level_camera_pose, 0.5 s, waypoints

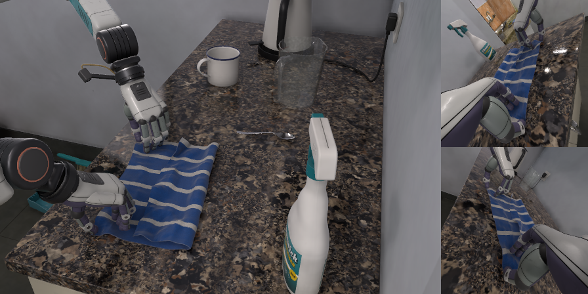R -199 560 546, 1 100 1, 80 -1 60, 30, tips 15 24 122, 21 68 123, 4 69 123, -12 66 120, -27 67 108. L -167 560 790, 0 100 0, -60 0 80, 29, tips 15 -24 122, 21 -70 123, 4 -68 123, -13 -69 119, -28 -69 107. Camera 574, 0 59 81, 100 -1 0
R450640387501600501580499560030t500500500i500500500m500500500r500500500l500500500 L458640448500600500440500580029t500500500i500500500m500500500r500500500l500500500

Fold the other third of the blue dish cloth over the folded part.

R452641388502600502580498560016t500506500i500492499m500492500r500488500l500491500 L459641446500600500440500580016t500494500i500508499m500508500r500510500l500508500
